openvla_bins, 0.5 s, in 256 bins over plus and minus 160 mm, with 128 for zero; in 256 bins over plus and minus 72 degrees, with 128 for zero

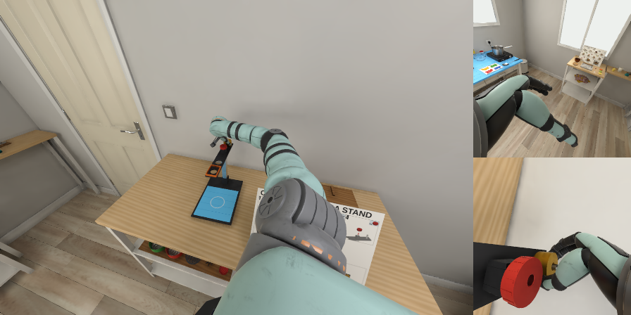R -53 -87 888, 46 52 72, -49 -53 70, 39, tips 12 13 104, 18 65 105, 3 64 105. L -532 174 -31, -36 12 93, 82 -44 37, 81, tips 13 10 103, 18 -89 104, 3 -89 105. Base. Head -60 37. Camera 723, 0 -80 -60

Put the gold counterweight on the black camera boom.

127 125 125 127 127 130 158 127 118 129 128 137 128 128 136 129 128 128 128 128 128 128 255 128 128 128 128 128 128 128 128 128 128 128 128 128 128
